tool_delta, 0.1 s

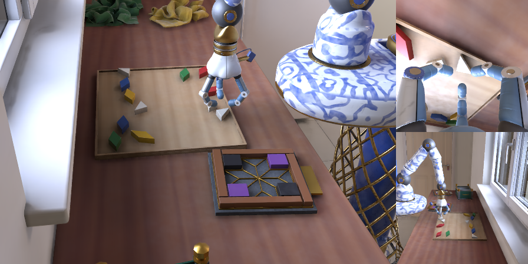R 80 618 1107, 0 100 0, 10 0 -100, 36, tips 0 -26 133, 23 13 133, -22 13 133. Base. Camera 667, 1 54 84, 100 -3 0

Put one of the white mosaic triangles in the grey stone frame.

R500501504500500500499t500501500i499499500m501499500 B500500500
